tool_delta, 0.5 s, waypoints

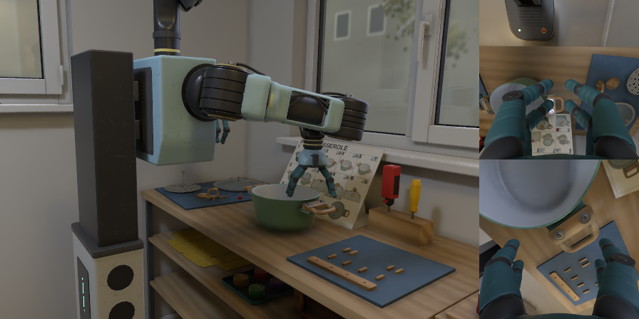R 223 290 1167, 0 100 0, 100 0 2, 112, tips 19 -66 131, 19 66 131, -19 66 131, -19 -66 131. L -82 156 1361, 0 100 0, -57 0 82, 16, tips 19 16 131, 19 -16 131, -19 -16 131, -19 16 131. Base. Camera 446, 0 16 99, 100 -1 0

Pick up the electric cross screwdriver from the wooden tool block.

R500500499t500500500i500499500m500500499r500501500 L500500500500500500501t500500500i500500500m500500500r500499499 B499499508
